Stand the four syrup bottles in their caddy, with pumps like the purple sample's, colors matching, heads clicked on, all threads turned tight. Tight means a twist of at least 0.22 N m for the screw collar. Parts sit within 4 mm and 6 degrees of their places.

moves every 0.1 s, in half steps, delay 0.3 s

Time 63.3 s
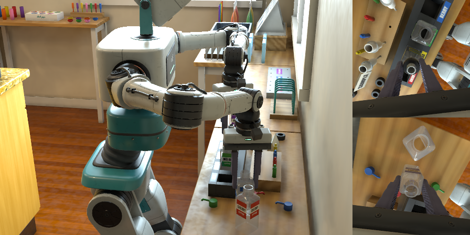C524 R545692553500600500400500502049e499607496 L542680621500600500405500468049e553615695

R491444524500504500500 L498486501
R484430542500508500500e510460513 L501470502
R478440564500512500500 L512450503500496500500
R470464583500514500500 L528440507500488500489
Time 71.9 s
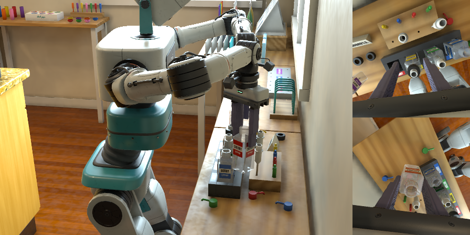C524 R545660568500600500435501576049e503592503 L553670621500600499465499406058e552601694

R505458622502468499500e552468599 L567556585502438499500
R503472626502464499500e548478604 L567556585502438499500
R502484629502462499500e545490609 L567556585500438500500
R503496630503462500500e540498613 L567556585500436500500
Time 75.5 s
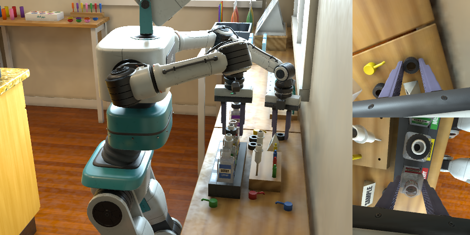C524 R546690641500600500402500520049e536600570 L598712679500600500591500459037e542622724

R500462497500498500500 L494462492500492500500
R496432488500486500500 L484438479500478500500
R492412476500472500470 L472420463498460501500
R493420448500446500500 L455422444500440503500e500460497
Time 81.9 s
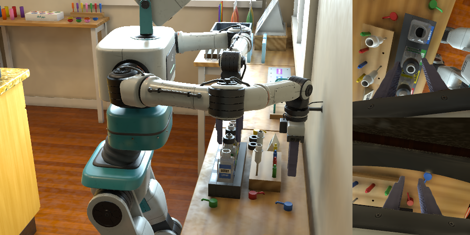C524 R582690569500600500479500402032e526613521 L538679602500600500402500481050e554612675

L501500502500382500500
L501500502500382500500e500490503
L500500500500382500500
L500500500500382500500
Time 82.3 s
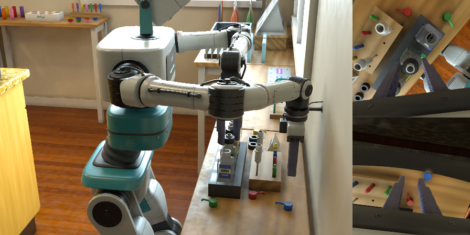C524 R582690569500600500479500402032e526613521 L538679602500600500422500438050e554611675

L500500500500382500500e500492503
L500500500500380500500
L500500500500380500500e498486497
L500500500500382500500
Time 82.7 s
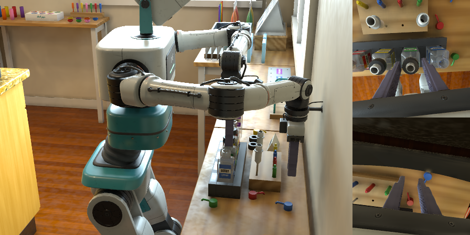C524 R582690569500600500479500402032e526612521 L538679602500600500500500400050e554609676

L500500500500382500500
L500500500501382502500e498486497
L500500500501382502500
L500500500500382500500
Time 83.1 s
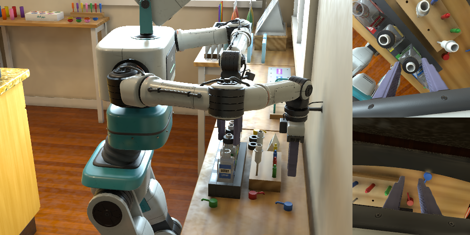C524 R582690569500600500479500402032e526612521 L538679602500600499578499437050e554607676

L500500500500382500500e497484500
L500500500500380500500
L500500500500380500500
L498500501500382500500e496484498
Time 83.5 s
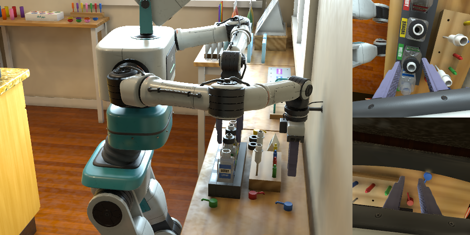C524 R582690569500600500479500402032e526612521 L538679602500600500599500511050e553604675

L500500500500382500500
L500500500501382502500
L500500500501382502500e495480496
L500500500500382500500
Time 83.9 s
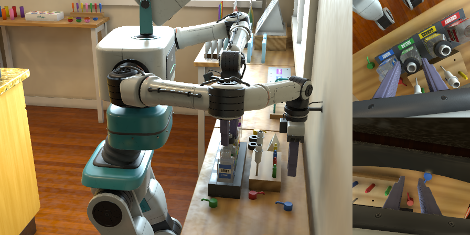C524 R583690569500600500479500402032e526612521 L538679602500600500553500585050e552600675

L500500500500380500500
L500500500500388500480
L500500500500432500500e494482499
L500500500500476500500
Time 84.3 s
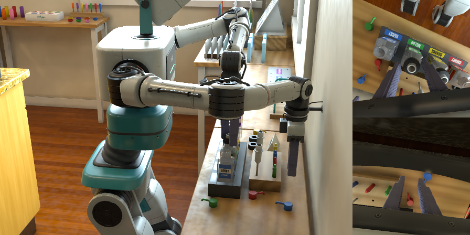C524 R582690569500600500479500402032e526612521 L538679602500600500457500590050e551596674

hold
hold
L500500500
L500500500500500500492
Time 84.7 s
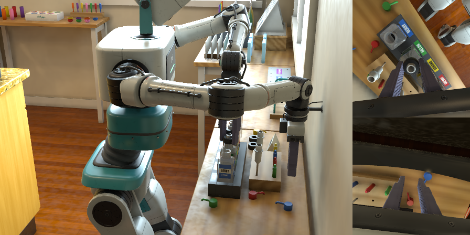C524 R582690569500600500479500402032e526613521 L538679602500600500424500564036e550593674

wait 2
L500500500500550500500
L500500500500600500500
L500502500500618500500
L500502500500618500500e505518504
L502500499500620500500
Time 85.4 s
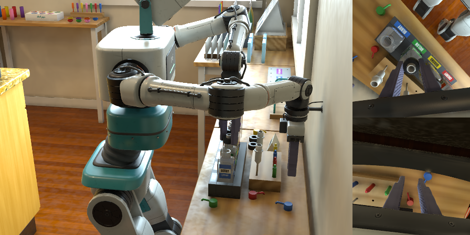C524 R582690569500600500479500402032e526612521 L538679602500600500443500582036e551594674

L502500499500620500500
L502502499497618500500e503514500
L500502497497618500500
L500502497499620498500
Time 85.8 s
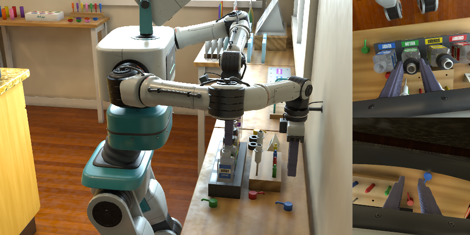C524 R582690569500600500479500402032e526613521 L538679602500600501528499596036e552599675

L500500497499620498500
L500502497498618501500e502512503
L500502497498618501500
L499502498497620500500
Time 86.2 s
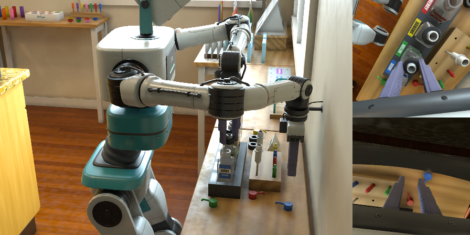C524 R582690569500600500479500402032e526613521 L538679602500600501588500548036e553603675

L499502498497620500500e502512503
L499500498498618501500
L499500498498618501500
L499502498498620501500e501510502
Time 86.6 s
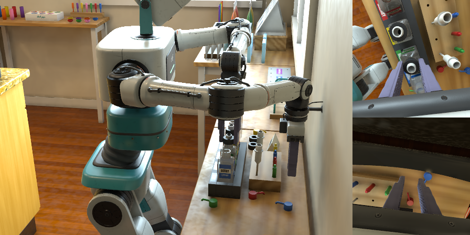C524 R582690569500600500479500402032e526613521 L538679602500600501592500461036e553606675

L500502500498620501500
L500500500498618501500
L500500500498618501500e501510502
L499502498500618500500
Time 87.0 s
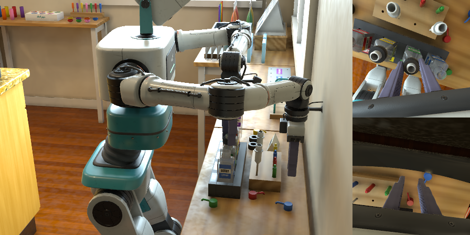C524 R582690569500600500479500402032e526612521 L538679602500600500516500401036e554608675

L499500498500620500500
L499500498498620501500e501506504
L500502500498610501515
L500500500498568501500
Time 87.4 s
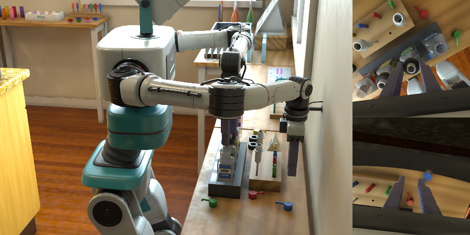C524 R582690569500600500479500402032e526612521 L538680602500600501434501425036e554610675

L500500500500524500500
L500500500500504500500
hold
hold
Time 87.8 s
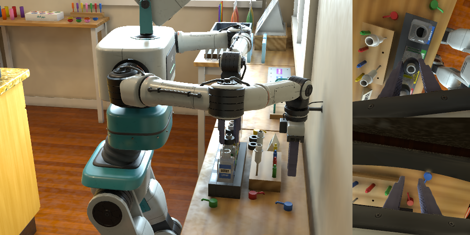C524 R582690569500600500479500402032e526612521 L538680602500600500402500480036e554612675

hold
hold
L500500500500450500500
L500500500500400500500e500490503
L500500500500382500500
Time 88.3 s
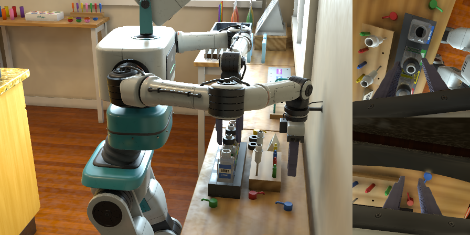C524 R582690569500600500479500402032e526612521 L538680602500600500402500481051e554612675

L500500500500382500500
L500500500500382500500
L500500500500382500500e499490498
L500500500500382500500
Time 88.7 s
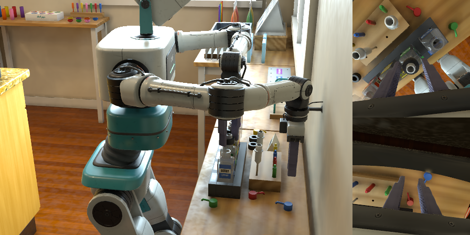C524 R582690569500600500479500402032e526613521 L538680602500600500438500422051e554610676

L500500500500382500500e498484497
L500500500500380500500
L500500500500380500500
L500500500500382500500
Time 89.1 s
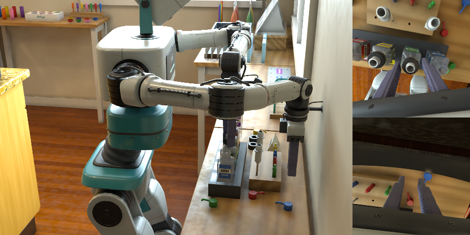C524 R582690569500600500479500402032e526612521 L538680602500600500522500402051e554609676

L500500500500382500500e498486497
L500500500501382502500
L500500500501382502500
L500500500500382500500e496484495
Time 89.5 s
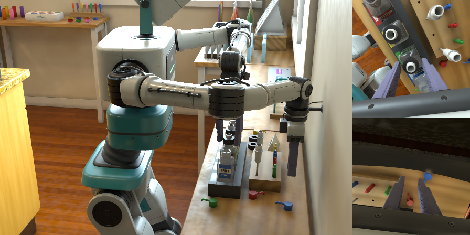C524 R582690569500600500479500402032e526612521 L538680602500600499585499447051e554607676

L500500500500380500500
L500500500500380500500
L500500500500382500500e497484500
L500500500500382500500
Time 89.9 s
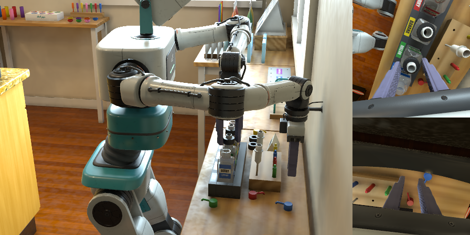C524 R583690569500600500479500402032e526612521 L538680602500600500595500533051e553604675

L500500500500382500500
L500500500500382500500e495482496
L500500500500382500500
L500498500500380500500
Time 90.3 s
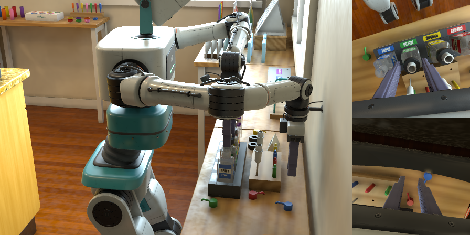C524 R582690569500600500479500402032e526612521 L538680602500600500522500597051e552600675

L500498500498388501479e494480499
L500500500500432500500
L498500501500476500500
L500500500
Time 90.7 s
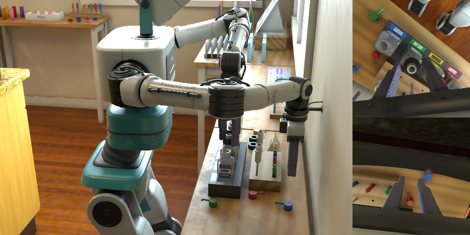C524 R582690569500600500479500402032e526613521 L538680602500600500438500579051e551597674

hold
hold
L500500500500500500491
hold
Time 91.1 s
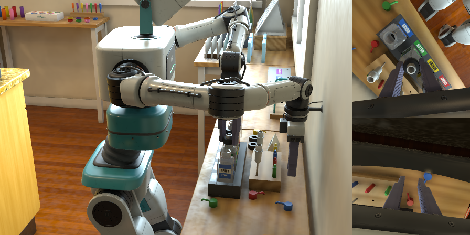C524 R582690569500600500479500402032e526612521 L538680602500600500423500564037e551595674

hold
L500500500500550500500
L500500500500600500500
L502500499500618500500e505518504
L502500499500618500500
L502500499500618500500
L502502499499620498500e504514502
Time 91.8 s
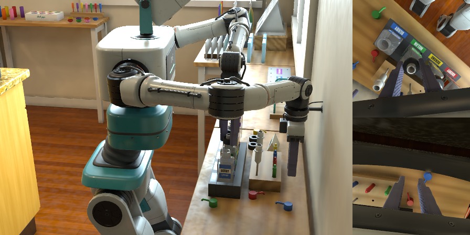C524 R582690569500600500479500402032e526612521 L538680602500600500452500588037e552597674

L502502499497620500500
L499502498498618501500
L499502498500618500500e502512499
L499502498500620500500
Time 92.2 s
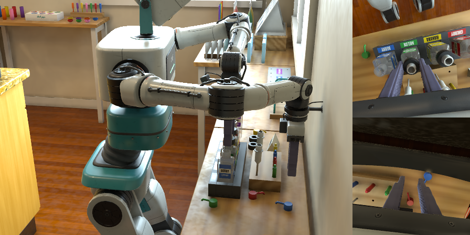C524 R582690569500600500479500402032e526612521 L538680602500600501538499592037e553601675

L499502498498620501500
L499502498498618501500e502512503
L499502498497618500500
L499502498497618500500
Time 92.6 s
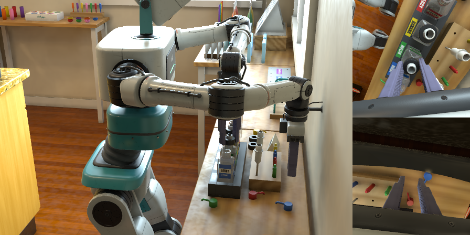C524 R582690569500600500479500402032e526613521 L538680602500600501596500528037e553604675

L500500500500618500500e501508502
L502502499500620500500
L500502500500620500500
L500502500498618501500e501508502
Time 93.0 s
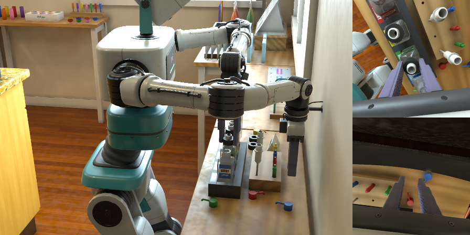C524 R582690569500600500479500402032e526612521 L538680602500600500588500452037e554607675

L500502500498618501500
L499502498497618500500
L499502498497618500500
L500500497498616501500e500502500
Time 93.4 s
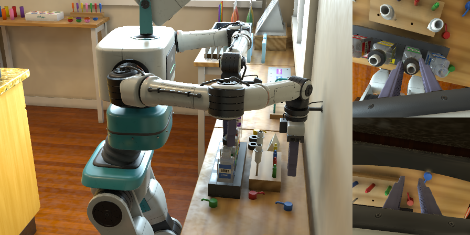C524 R583690569500600500479500402032e526612521 L538680602500600500506500400037e554609675

L500500497498598501500
L499500498497576500500
L499500498497558500500
L500500500498546501500
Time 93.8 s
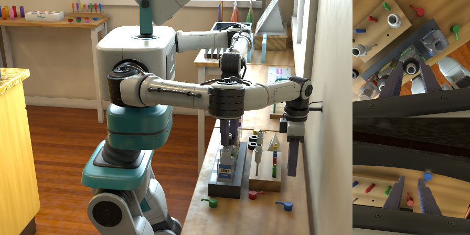C524 R582690569500600500479500402032e526612521 L538680602500600501434500425037e554611675

L500500500500528500500
hold
hold
L500500500500504500515
